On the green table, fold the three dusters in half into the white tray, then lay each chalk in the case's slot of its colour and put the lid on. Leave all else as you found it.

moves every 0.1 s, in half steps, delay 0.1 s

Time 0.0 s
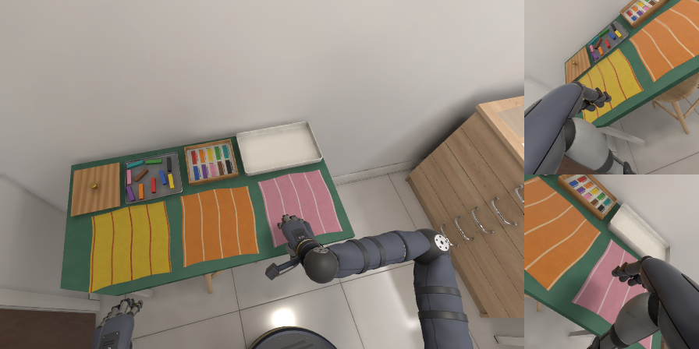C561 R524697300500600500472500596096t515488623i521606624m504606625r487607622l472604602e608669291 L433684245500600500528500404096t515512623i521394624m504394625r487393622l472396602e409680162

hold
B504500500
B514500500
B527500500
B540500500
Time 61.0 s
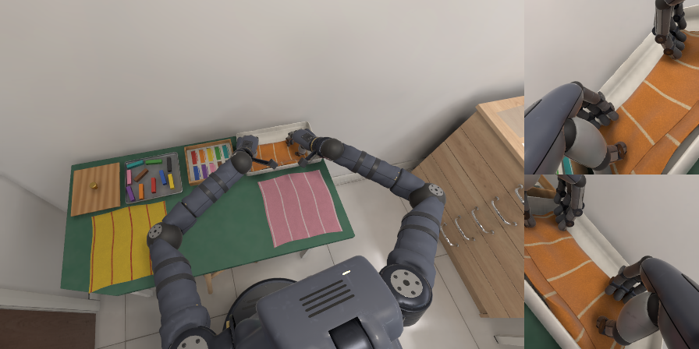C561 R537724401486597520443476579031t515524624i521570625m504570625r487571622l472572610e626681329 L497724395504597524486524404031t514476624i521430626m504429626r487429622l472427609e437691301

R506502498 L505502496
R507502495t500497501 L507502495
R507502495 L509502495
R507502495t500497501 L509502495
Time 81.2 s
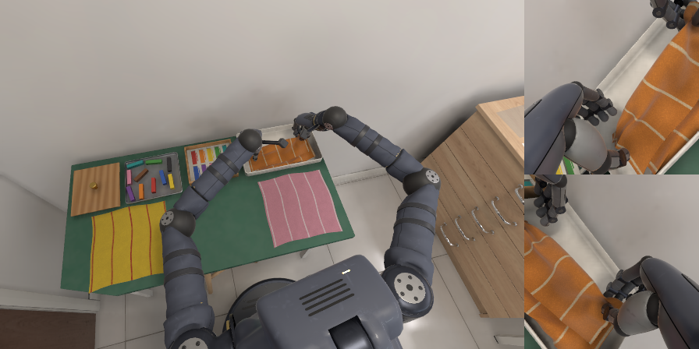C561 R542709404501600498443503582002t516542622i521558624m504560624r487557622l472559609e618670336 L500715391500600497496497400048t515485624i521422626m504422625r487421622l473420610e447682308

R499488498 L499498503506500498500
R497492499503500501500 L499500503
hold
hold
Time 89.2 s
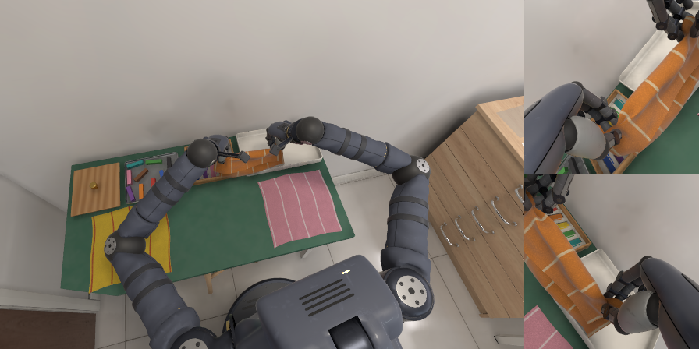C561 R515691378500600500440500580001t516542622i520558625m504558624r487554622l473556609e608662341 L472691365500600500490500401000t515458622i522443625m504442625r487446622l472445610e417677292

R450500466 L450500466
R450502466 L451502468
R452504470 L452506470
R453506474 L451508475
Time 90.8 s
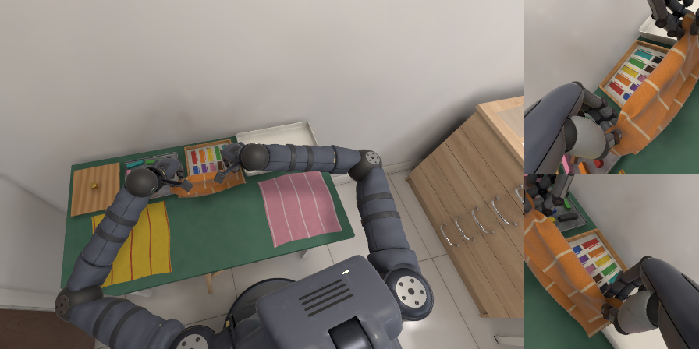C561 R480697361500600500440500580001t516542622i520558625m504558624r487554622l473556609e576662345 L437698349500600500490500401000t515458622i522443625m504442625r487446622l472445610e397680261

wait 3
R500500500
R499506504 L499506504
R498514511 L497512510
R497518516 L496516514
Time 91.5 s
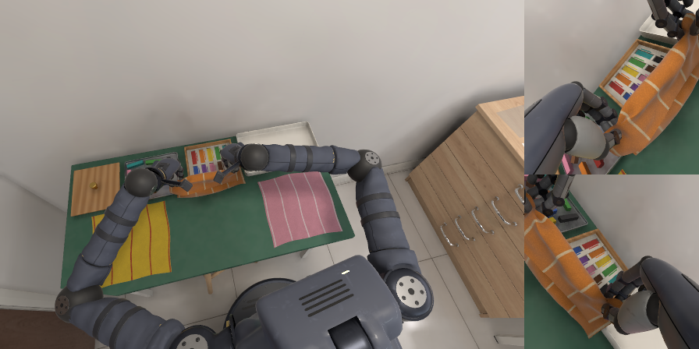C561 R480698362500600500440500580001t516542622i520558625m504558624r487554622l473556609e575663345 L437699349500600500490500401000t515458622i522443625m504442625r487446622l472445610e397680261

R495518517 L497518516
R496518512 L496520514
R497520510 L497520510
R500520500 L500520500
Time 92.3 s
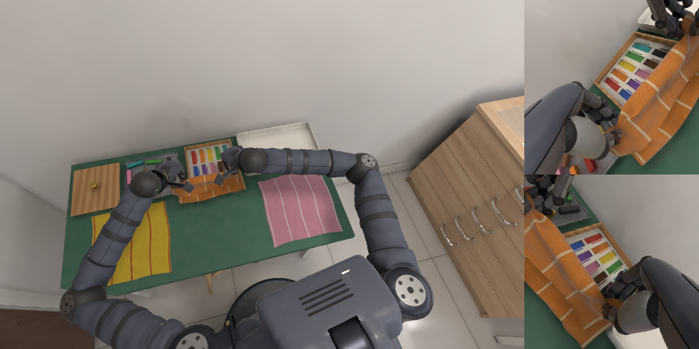C561 R480707364500600500440500580001t516542622i520558625m504558624r487554622l473556609e575667345 L437707351500600500490500401000t515458622i522443625m504442625r487446622l472445610e398684260

R507506478 L507508478
R507506477 L507504477
R507504477 L507502477
R507504477 L507504477
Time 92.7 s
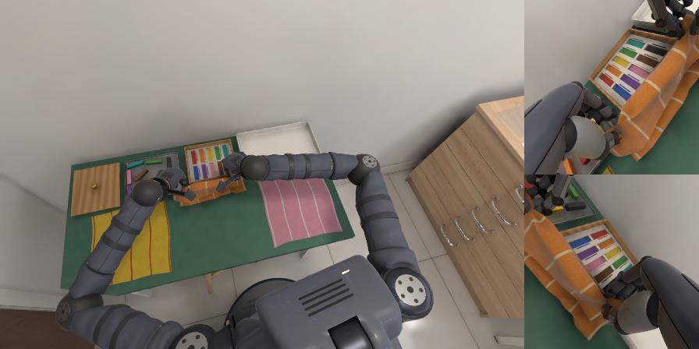C561 R481709359500600500440500580001t516542622i520558625m504558624r487554622l473556609e577668345 L438709347500600500490500401000t515458622i522443625m504442625r487446622l472445610e396684256

R509504476 L507504477
R509504476 L507502477
R507504478 L507502477
R505502479 L507504478
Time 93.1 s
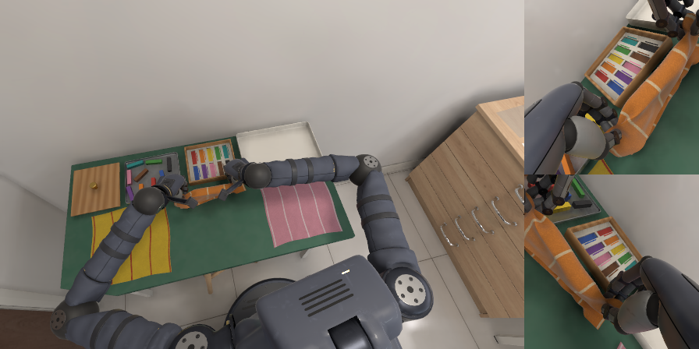C561 R483709354500600500440500580001t516542622i520558625m504558624r487554622l473556609e578669345 L439710341500600500490500401000t515458622i522443625m504442625r487446622l472445610e395684252

R504502482 L507502483
R502502489 L503500490
hold
hold
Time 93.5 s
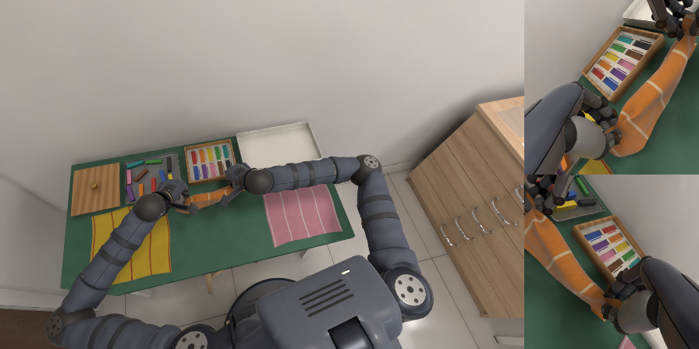C561 R484710350500600500440500580001t516542622i520558625m504558624r487554622l473556609e578669345 L440711338500600500490500401000t515458622i522443625m504442625r487446622l472445610e394683249

hold
hold
R504498492 L502500493
R506498485 L502500489
R505498483 L504500486
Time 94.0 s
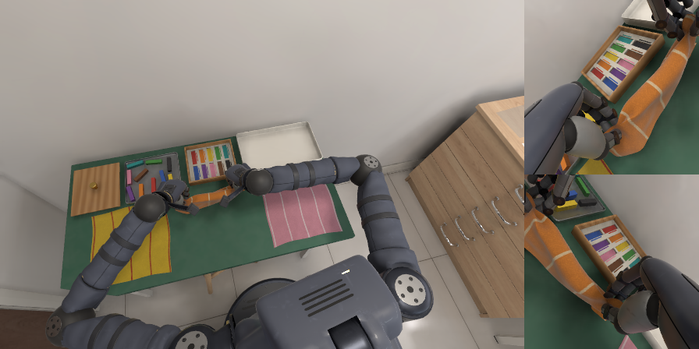C561 R484710349500600500440500580001t516542622i520558625m504558624r487554622l473556609e578669345 L441711337500600500490500401000t515458622i522443625m504442625r487446622l472445610e394683248

R505498483 L506500485
R506498481 L504500486
R506496481 L504500486
R506496481 L506498485
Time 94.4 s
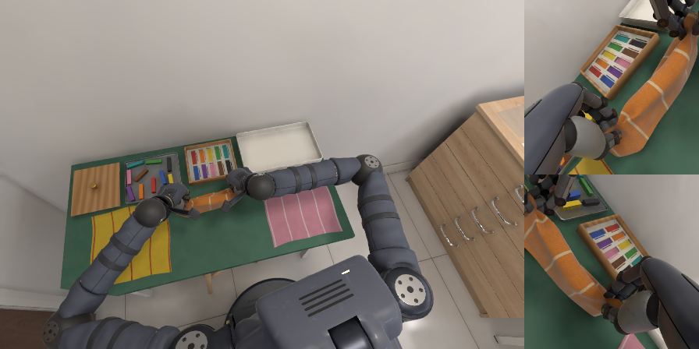C561 R485710346500600500440500580001t516542622i520558625m504558624r487554622l473556609e579669345 L441711334500600500490500401000t515458622i522443625m504442625r487446622l472445610e394683246

R505498483 L506498485
R505498483 L504500486
R506498481 L504500486
R504498482 L504500486
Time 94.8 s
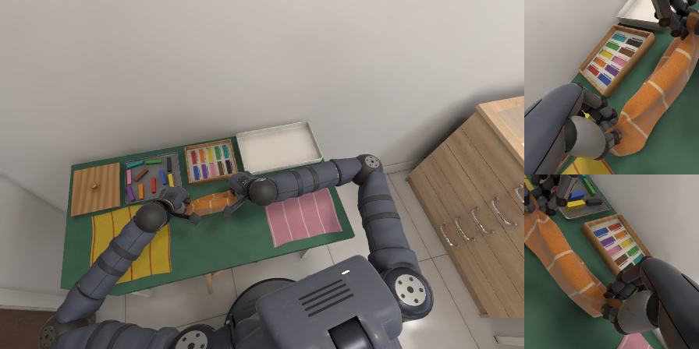C561 R486709342500600500440500580001t516542622i520558625m504558624r487554622l473556609e579668345 L442711331500600500490500401000t515458622i522443625m504442625r487446622l472445610e393682244

R504498486 L504500488
R504498492 L502500493
hold
hold
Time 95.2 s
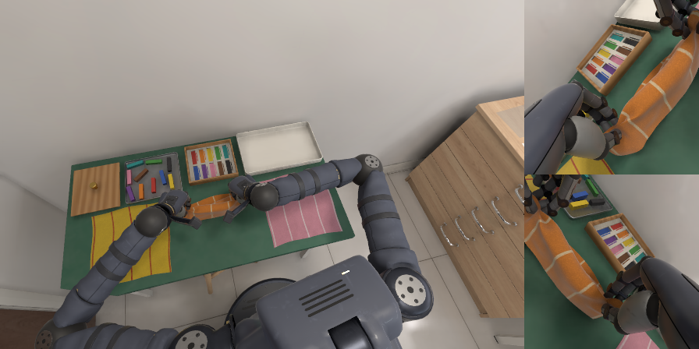C561 R487709339500600500440500580001t516542622i520558625m504558624r487554622l473556609e579668345 L443711328500600500490500401000t515458622i522443625m504442625r487446622l472445610e393681242

hold
hold
hold
R500502500
R500508500 L500506500
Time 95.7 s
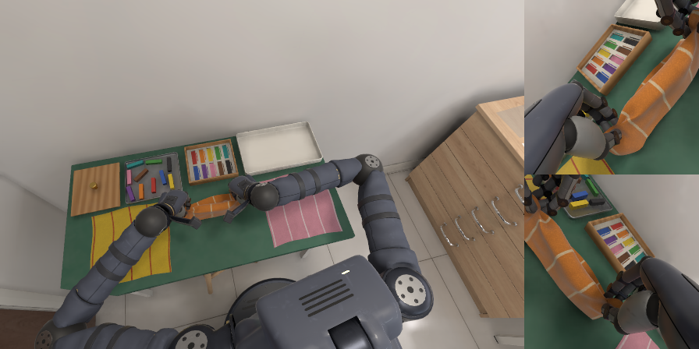C561 R487709339500600500440500580001t516542622i520558625m504558624r487554622l473556609e579668345 L443711328500600500490500401000t515458622i522443625m504442625r487446622l472445610e393681242

R499514503 L500512500e499496496
R499516504 L501516502
R498518507 L499516504
R497518510 L498516507
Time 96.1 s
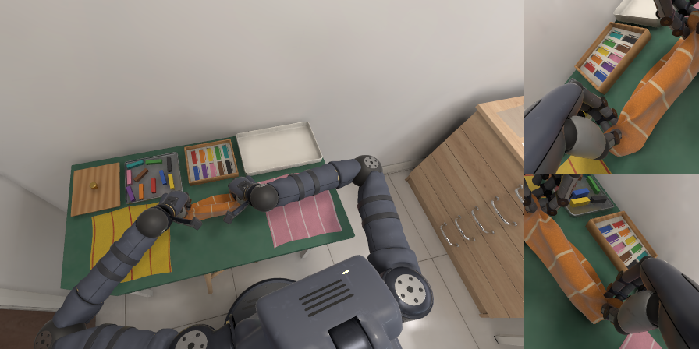C561 R487712339500600500440500580001t516542622i520558625m504558624r487554622l473556609e579669345 L443713329500600500490500401000t515458622i522443625m504442625r487446622l472445610e393681241

R498514511 L497514510
R498514511 L497514510
R496514512 L499514509
R496514512 L497512510
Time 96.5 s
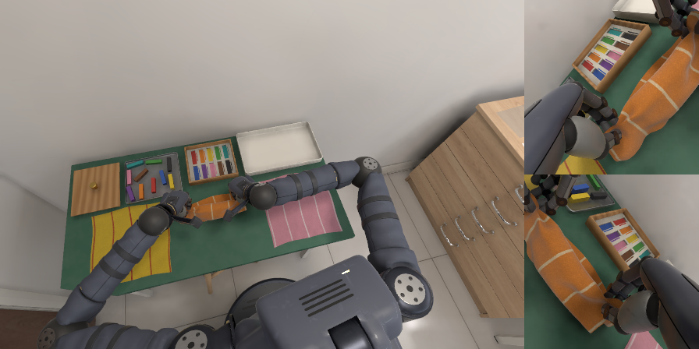C561 R486715342500600500440500580001t516542622i520558625m504558624r487554622l473556609e579671345 L442717331500600500490500401000t515458622i522443625m504442625r487446622l472445610e393682242

R498514511 L497512510
R498516511 L497514510
R498516511 L499514509
R497516510 L498514507
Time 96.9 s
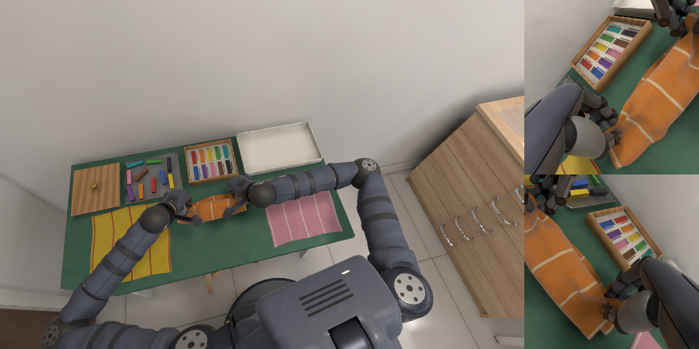C561 R485719345500600500440500580001t516542622i520558625m504558624r487554622l473556609e579673345 L442720333500600500490500401000t515458622i522443625m504442625r487446622l472445610e394684243

R498516507 L499514504
R499516504 L499512503
R499514504 L499510503
R499508503 L501506502
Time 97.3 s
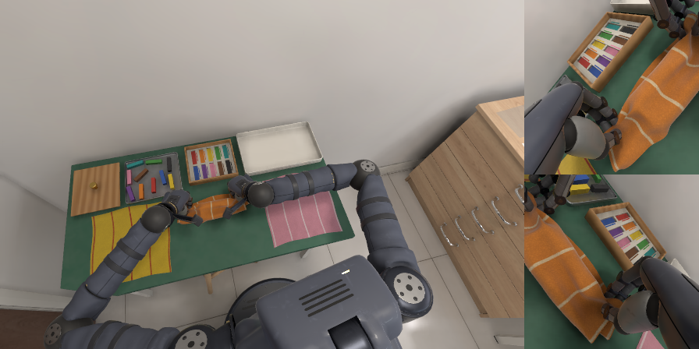C561 R485722346500600500440500580001t516542622i520558625m504558624r487554622l473556609e579675345 L441723334500600500489500401000t515458622i522443625m504442625r487446622l472445610e394685244

hold
R500500500 L500500500
hold
hold
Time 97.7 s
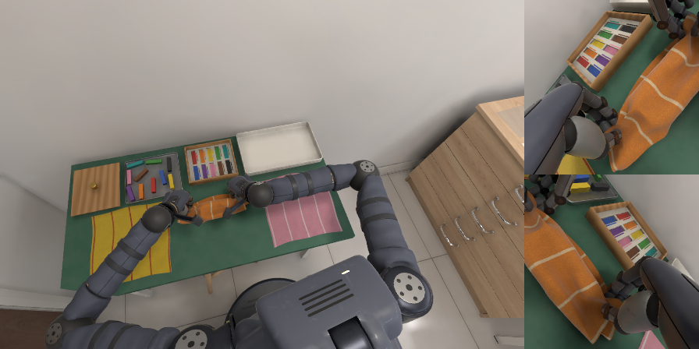C561 R485723346500600500440500580001t516542622i520558625m504558624r487554622l473556609e579675345 L441723334500600500489500401000t515458622i522443625m504442625r487446622l472445610e394686244

R499492504 L498494505
R498486511 L497488510
R496482514 L496484514
R494480515 L496484514
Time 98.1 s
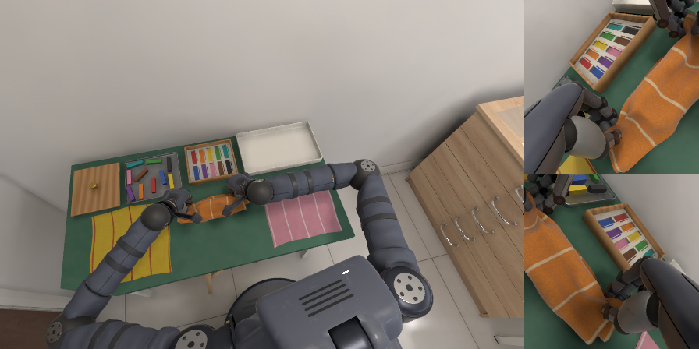C561 R484721348500600500440500580001t516542622i520558625m504558624r487554622l473556609e579674345 L441722336501600500490500401000t515458622i522443625m504442625r487446622l472445610e394685245

R495480517 L497484516
R496482518 L495486517
R495486521 L496490518
R493492523 L495492521
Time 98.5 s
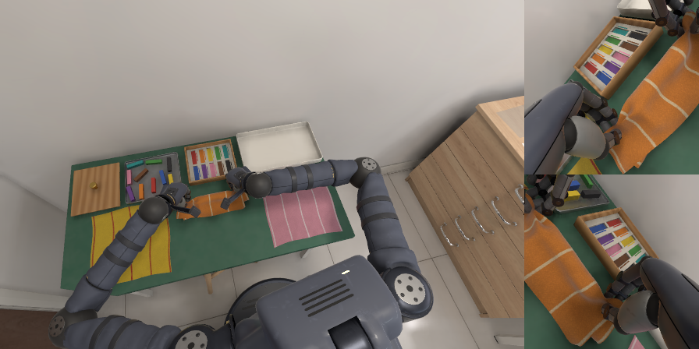C561 R483717352500600500440500580001t516542622i520558625m504558624r487554622l473556609e579672345 L440719339501600500490500401000t515458622i522443625m504442625r487446622l472445610e395685248

R491496524 L493496522
R493498523 L493498522
R495500521 L496500518
R496500518 L495500517
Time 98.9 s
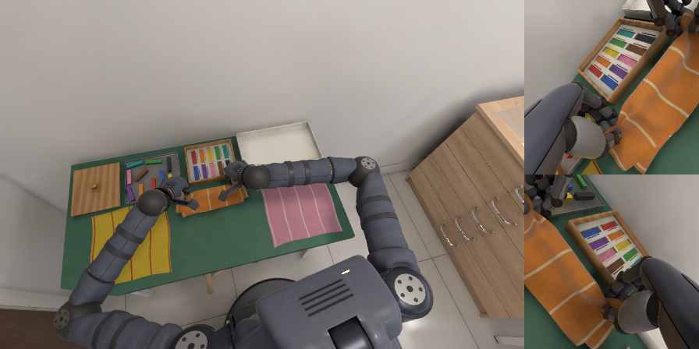C561 R482716357500600500440500580001t516542622i520558625m504558624r487554622l473556609e578671345 L438718344501600500490500401000t515458622i522443625m504442625r487446622l472445610e396686252

R498500511
hold
hold
L500500500
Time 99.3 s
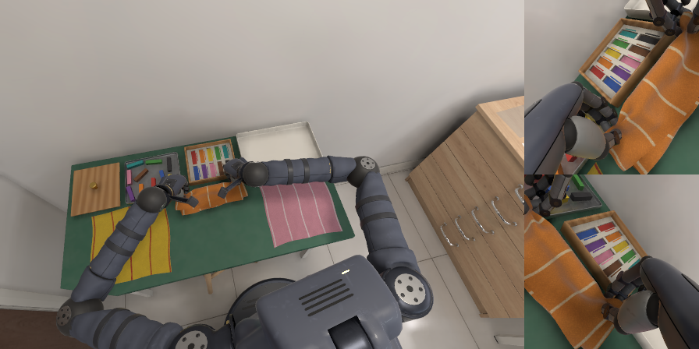C561 R481716359500600500440500580001t516542622i520558625m504558624r487554622l473556609e577671345 L438718346500600500490500401000t515458622i522443625m504442625r487446622l472445610e396687253

R500498500 L500498500
R501492497 L501494497
R502486493 L502488495
R503480490 L504484492
R505476490 L505482490
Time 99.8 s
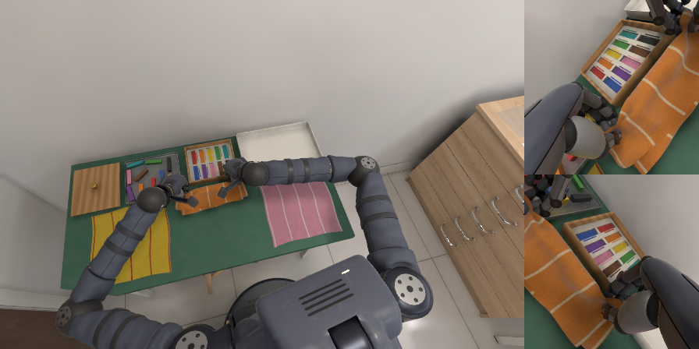C561 R481715358500600500440500580001t516542622i520558625m504558624r487554622l473556609e577670345 L438717345500600500489500401000t515458622i522443625m504442625r487446622l472445610e396686253

R506474487 L505480490
R506474485 L504478488
R507476483e500494500 L506480485
R507478478499500498500 L506482481498500501500
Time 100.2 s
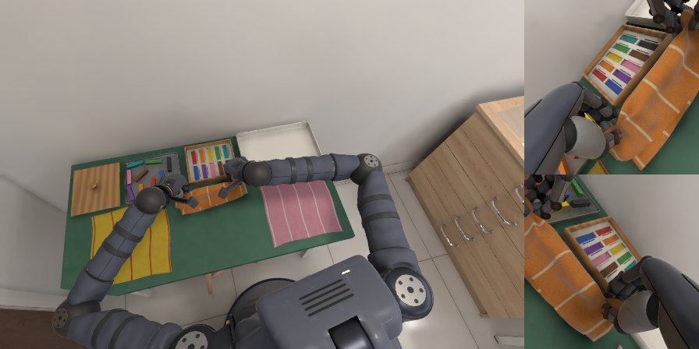C561 R482709356500600500440500580001t516542622i520558625m504558624r487554622l473556609e578667345 L439712343500600500490500401000t515458622i522443625m504442625r487446622l472445610e396685252

R509486471497500497500 L510486473496500501500
R510492467494500496500 L512492466494500500500
R510496463494500496500 L512496462492500501500
R511498458494498494500 L512500460492500501500
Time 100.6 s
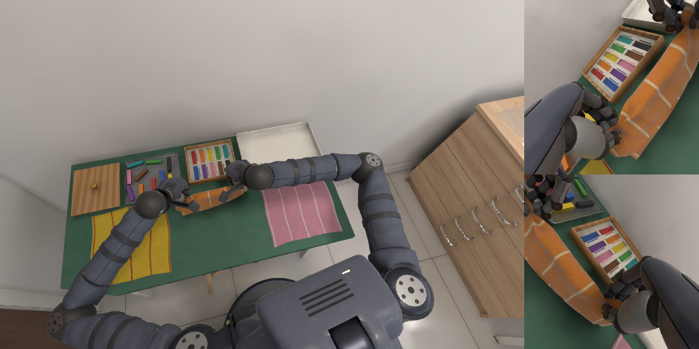C561 R484706350502600498440503580001t516542622i520558625m504558624r487554622l473556609e578666345 L441709337500600497490497401000t515458622i522443625m504442625r487446622l472445610e395682250

R511498458492498494500 L513500459492500501500
R511500458492500496500 L513500457492500501500
R513500459494500496500 L512498460492500501500
R513500459494500494500 L513500459492500501500
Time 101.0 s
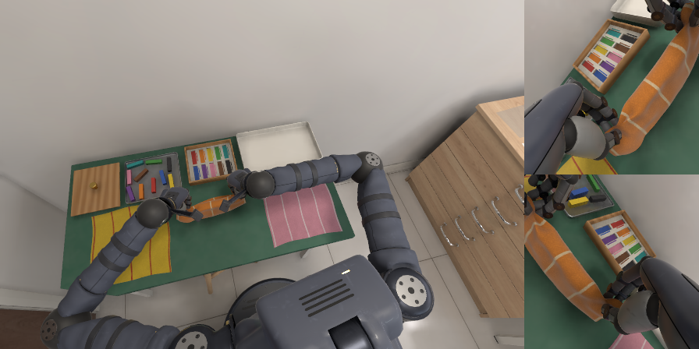C561 R487706340505600493440509579001t516542622i520558625m504558624r487554622l473556609e577665345 L444709328499600492490492401000t515458622i522443625m504442625r487446622l472445610e393681247

R512500460494500494500 L513500459492500501500
R511500458494500496500 L511500458492500501500
R512500460494500496500 L512500462492500501500
R510500463494500496500 L511502464492500501500
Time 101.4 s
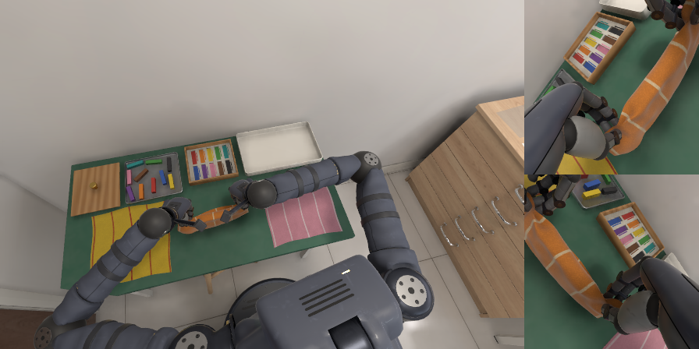C561 R490706331509599489440514579001t516542622i520558625m504558624r487554622l473556609e576665345 L446709318499599486490486402000t515458622i522443625m504442625r487446622l472445610e392679243

R510500463494500496500 L511502464492500501500
R510502463494500496500 L511500464492500501500
R510502463494500496500 L511500464494500500500
R511502464494500496500 L512502466494502500500
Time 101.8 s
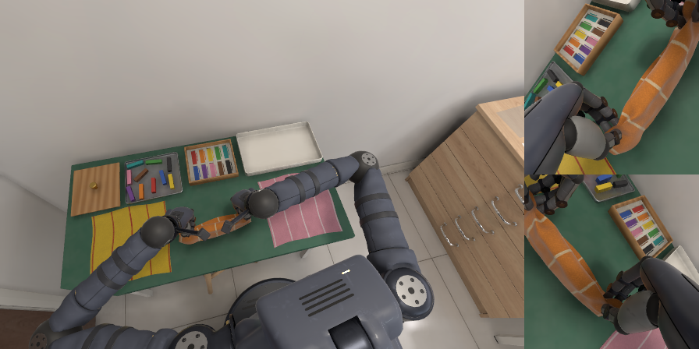C561 R492706322512598485441520578001t516542622i520558625m504558624r487554622l473556609e574664345 L449710310498598480490480403000t515458622i522443625m504442625r487446622l472445610e392678241

R511502464494500496500e484508497 L510502467492500501500
R509502465494500496500e487508498 L510502467492500501500e497488491
R508502470494500496500e489492500 L509500471
R509500476497500497500e494484500 L507500477496500499500e499492490
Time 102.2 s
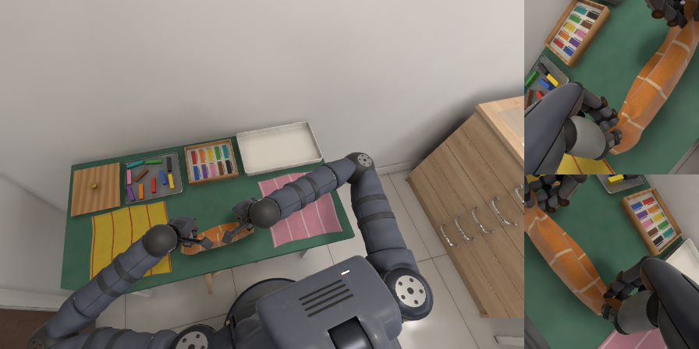C561 R494707314515597480441525577001t516542622i520558625m504558624r487554622l473556609e571666345 L451710303497597475490475404000t515458622i522443625m504442625r487446622l472445610e391676239

R506500481497500497500e496482501 L507502483
R502500487e498482501 L504500488496500501500
R502502493e497492499 L502502493
hold
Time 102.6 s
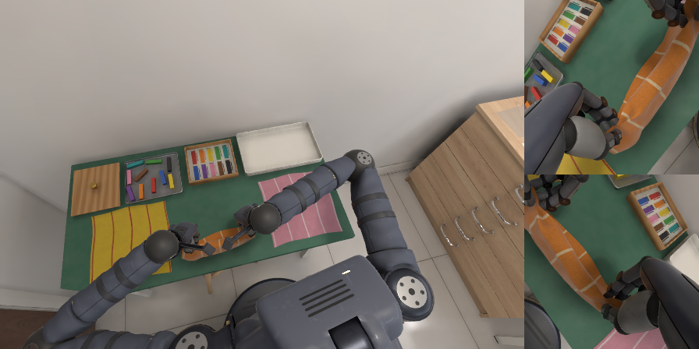C561 R496707310517596478442528577001t516542622i520558625m504558624r487554622l473556609e570662345 L452710298497596472490472404000t515458622i522443625m504442625r487446622l472445610e391675237

hold
hold
hold
hold
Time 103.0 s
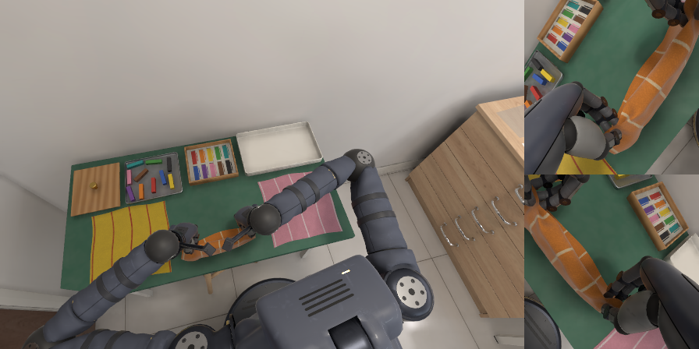C561 R496707310517596478442528577001t516542622i520558625m504558624r487554622l473556609e570661345 L452710298497596472490472405000t515458622i522443625m504442625r487446622l472445610e391675237

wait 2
R501506502501498502500 L499506503502502499500
R500512506503496501500 L498512505504504499500
R499516509503496501500 L498516505504504499500
R499514509503496503500 L496516508504504501500
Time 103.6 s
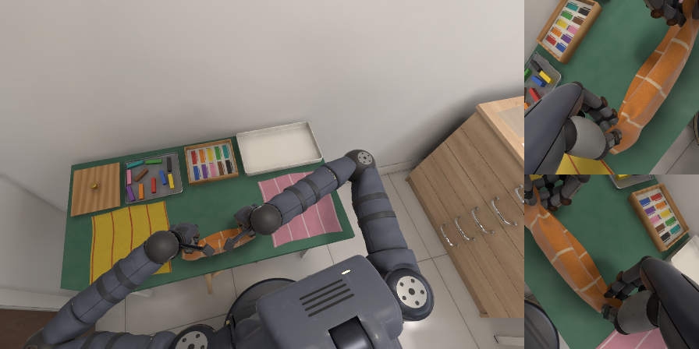C561 R496708311517596480440526576001t516542622i520558625m504558624r487554622l473556609e571662345 L452712299497596474488474404000t515458622i522443625m504442625r487446622l472445610e391675236

R499512509503496503500 L497514510504502501500
R498512513 L498510511504502499500
R497510516503498501500 L496508512
R495510517 L496508512502502499500
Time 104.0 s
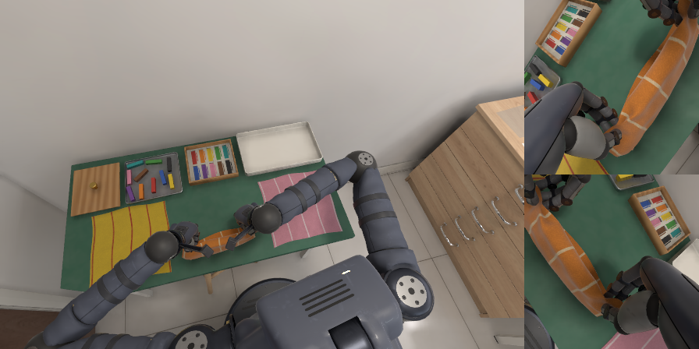C561 R495711313516597482438524575001t516542622i520558625m504558624r487554622l473556609e573664345 L451715301497597476486476404000t515458622i522443625m504442625r487446622l472445610e391676235

R494508515501498502500 L496506514
R496508514501498502500 L496506514503502501500
R497508516 L496506514503502501500
R495508517503498501500 L496506514502502499500
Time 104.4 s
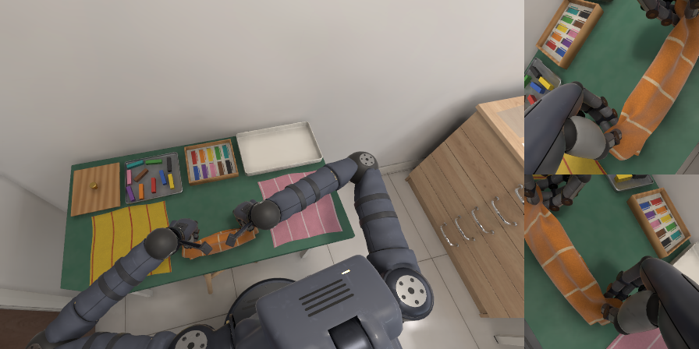C561 R494713317515597483437523574001t516542622i520558625m504558624r487554622l473556609e574665345 L450717304496597478485477404000t515458622i522443625m504442625r487446622l472445610e391677235

R495508517 L496508512502502499500
R496510514503498501500 L497508510
R499512504 L499508504502500499500
R501514497 L502510499
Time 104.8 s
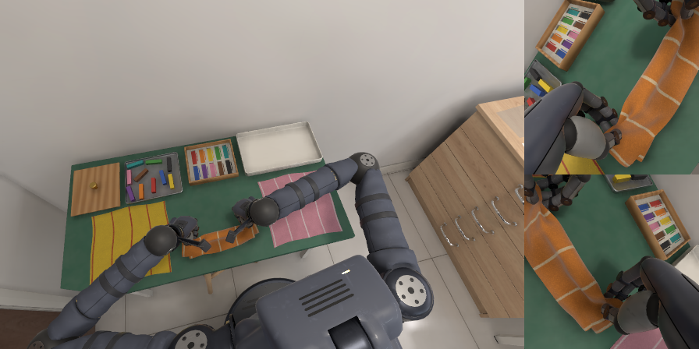C561 R493715320515598485436521574001t516542622i520558625m504558624r487554622l473556609e575666345 L450718307497598479484479404000t515458622i522443625m504442625r487446622l472445610e392678236

R502516493 L502510493
R502516489 L503508490
R504514488 L503510490
R504514488 L502510489
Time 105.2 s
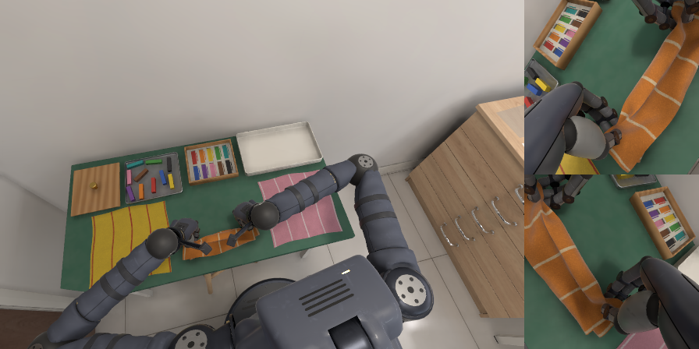C561 R494719318514598485436521574001t516542622i520558625m504558624r487554622l473556609e575668345 L450720306497598479484479404000t515458622i522443625m504442625r487446622l472445610e392678235

R504514488 L504508488
R504514488 L505508490
R504512488 L503508490
R502510489 L501506491
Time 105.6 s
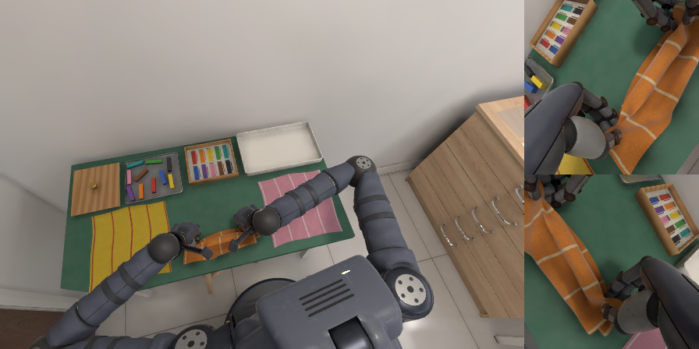C561 R494722316514598485436521574001t516542622i520558625m504558624r487554622l473556609e575670345 L451722303497598479484479404000t515458622i522443625m504442625r487446622l472445610e391678233

R502506493 L501504496
L501502497500502500500
hold
hold
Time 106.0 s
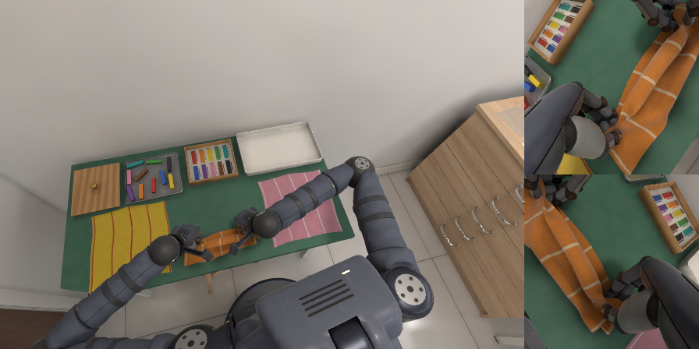C561 R495723314514598485436521574001t516542622i520558625m504558624r487554622l473556609e574671345 L451723302497598479483479404000t515458622i522443625m504442625r487446622l472445610e391678232

hold
Lt501492497
Rt500504499i500496499m500499500r500502500l500502500 Lt500497499i499504499m500501500r500498500l500498500
Rt500496501i500501500m500502501r500505500l500505500 Lt500505501i499499500m500498501r500494500l500494500
Rt499491502i501503500m500503501r500507500l500507500 Lt500509502i500496500m500496501r500492500l500492500
Rt499490501i501504500 Lt500510502
Rt500493501i500503500 Lt500506501i500497500m500498500
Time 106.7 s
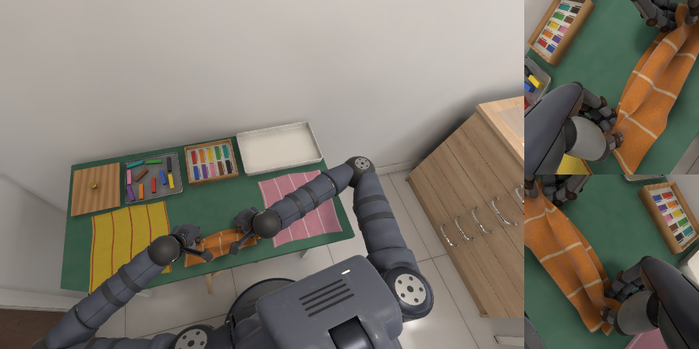C561 R495723314514598485436521574008t515536624i521560625m504560625r487560622l473562609e574671345 L451723302497598479483479404009t515464624i521441625m504440626r487440622l472438610e391678232

Rt500494500i500504500m500504500r500504500l500504500 Lt500506500i500496500m500496500r500496500l500496500
Rt500495500i500505500m500506500r500505500l500505500 L501498502t500505500i500495500m500495500r500495500l500495500
R500498500t500496500r500505500l500505500 Lm500496500
R500496500t500497500i500503500m500503500 L500496500t500503500i500496500m500497500r500497500l500496500
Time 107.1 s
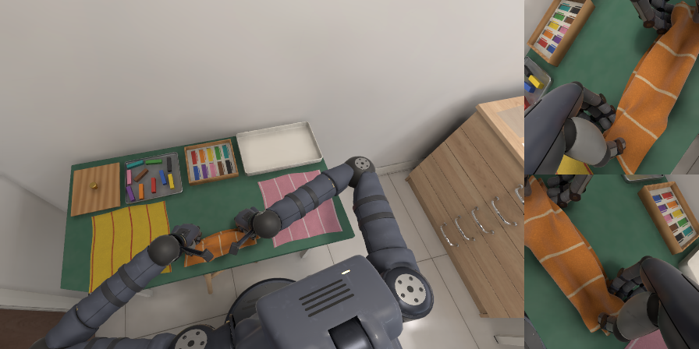C561 R495723314514598485436521574021t515529624i521565625m504565625r487565622l473567609e574671345 L451723302497598479483479404021t515471624i521435625m504435626r487435622l472433610e391678232

R500494500r500502500l500502500 L499494498t500502500i500498500r500498500
R500490500 L499490498
R500486500 L500486500
R500484500 L500484500
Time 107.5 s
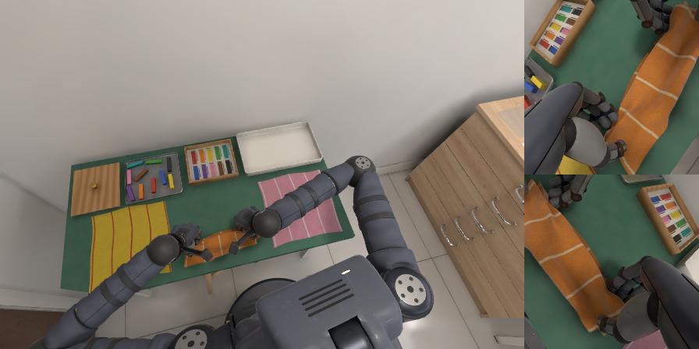C561 R495721315514598485436521574025t515527624i521567625m504567625r487568622l473570609e574670345 L451721302496598479483479404025t515473624i521433625m504433626r487432622l472430610e391677232

R500480500501500502500 L501480502502498499500
R500474500501502504500 L501474502
R501470502503502503500 L499470503504498501500
R499472509506502504500 L499470509506498500500
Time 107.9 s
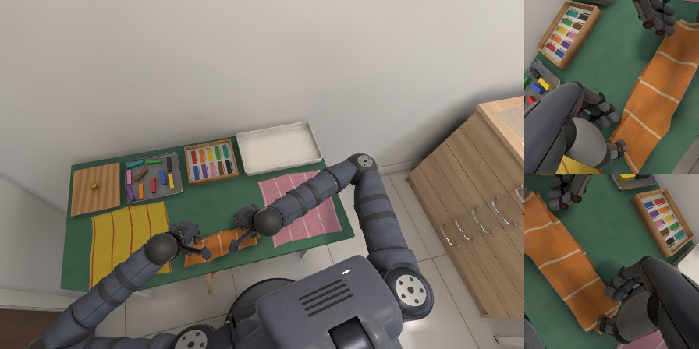C561 R495716315512598485436519574025t515527624i521567625m504567625r487568622l473570609e574667345 L451716303497598481484480403025t515473624i521433625m504433626r487432622l472430610e391676232

R497476516508502506500 L501476516510498499500
R497486522511502509500 L502488525514498497500
R497498527512502511500 L502498529518498496500
R495506529512502511500 L502504529518498496500
